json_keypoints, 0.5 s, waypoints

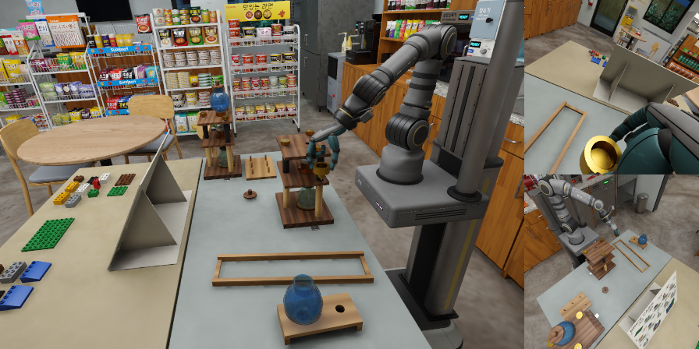R 391 189 264, 9 30 -95, 95 -30 0, 23, tips 13 15 104, 13 63 105, 5 38 52. Base. Camera 602 885 615, -7 -89 -46, -99 11 -5
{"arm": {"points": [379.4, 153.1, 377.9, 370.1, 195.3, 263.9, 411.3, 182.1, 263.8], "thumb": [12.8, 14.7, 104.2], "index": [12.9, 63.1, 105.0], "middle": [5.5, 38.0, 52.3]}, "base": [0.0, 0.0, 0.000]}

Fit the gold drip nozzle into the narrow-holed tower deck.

{"arm": {"points": [376.8, 25.4, 441.9, 366.8, 63.9, 327.8, 394.8, 60.7, 327.7], "thumb": [13.8, 25.3, 102.3], "index": [13.9, 52.5, 103.1], "middle": [5.5, 38.0, 52.2]}, "base": [0.1, -0.1, 0.000]}
